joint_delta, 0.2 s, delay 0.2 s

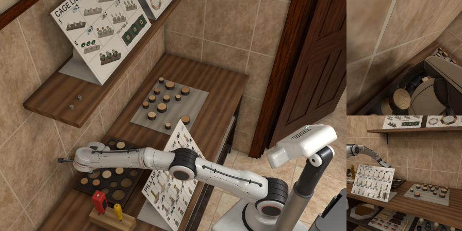R joints -35 66 42 -65 80 77, 798 346 83, 8 3 -100, 67 -74 4, 51, tips 21 30 176, 33 102 178, 9 102 178, -15 60 80, -31 59 72. Torso joints 536. Base. Camera -177 746 1523, 49 -46 -74, -68 -73 1

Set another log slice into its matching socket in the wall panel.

R493536450498527498485t501511498i499496499m500494498r500500500l501500501 B500500500
